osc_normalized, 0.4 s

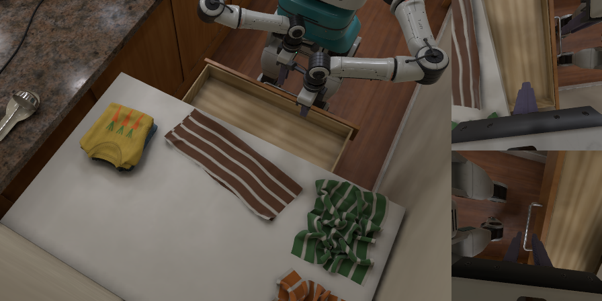R 258 -9 788, 13 0 -99, 99 1 13, 28. L 438 143 911, 0 0 -100, -100 -1 0, 0. Base. Camera 1209 274 2121, -38 -22 -90, -49 87 0

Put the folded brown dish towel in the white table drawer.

[-0.010, -0.001, 0.058, -0.009, -0.005, 0.001, 0.57, 0.000, 0.000, 0.000, 0.000, 0.000, 0.000, 1.00, 0.000, 0.000, 0.000]
